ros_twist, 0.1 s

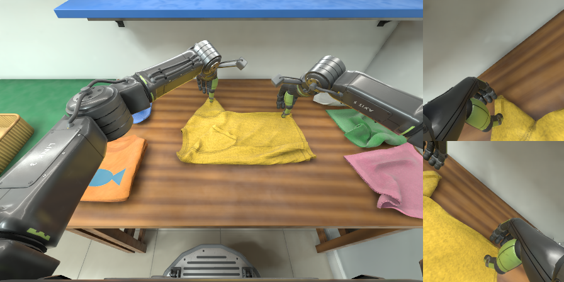R 588 -255 48, -4 1 -100, 100 0 -4, 33, tips 15 23 124, 21 71 125, 4 71 125, -13 70 121, -28 72 109. L 674 -1 47, -3 0 -100, -100 -1 3, 33, tips 15 -24 125, 21 -72 125, 4 -71 125, -13 -71 122, -27 -73 109. Base. Head 0 52. Camera 99 -2 487, 62 0 -78, 0 -100 0

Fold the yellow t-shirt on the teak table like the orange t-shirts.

right_twist: {linear: {x: 0.019, y: -0.011, z: -0.018}, angular: {x: 0.00, y: 0.00, z: 0.00}}
right_gripper: {position: 0.024}
right_thumb: {thumb_x: 0.001, thumb_y: 0.023, thumb_z: -0.001}
right_index: {index_x: 0.000, index_y: -0.010, index_z: -0.001}
right_middle: {middle_x: -0.004, middle_y: -0.011, middle_z: -0.001}
right_ring: {ring_x: 0.000, ring_y: 0.000, ring_z: 0.000}
right_little: {little_x: 0.000, little_y: 0.000, little_z: 0.000}
left_twist: {linear: {x: 0.005, y: -0.007, z: -0.014}, angular: {x: 0.00, y: 0.00, z: 0.00}}
left_gripper: {position: 0.028}
left_thumb: {thumb_x: 0.000, thumb_y: 0.000, thumb_z: 0.000}
left_index: {index_x: 0.000, index_y: 0.000, index_z: 0.000}
left_middle: {middle_x: 0.000, middle_y: 0.000, middle_z: 0.000}
left_ring: {ring_x: 0.000, ring_y: 0.000, ring_z: 0.000}
left_little: {little_x: 0.000, little_y: 0.000, little_z: 0.000}
cmd_vel: {linear: {x: 0.000, y: 0.000}, angular: {z: 0.00}}
head: {pan: 0.00, tilt: 0.00}
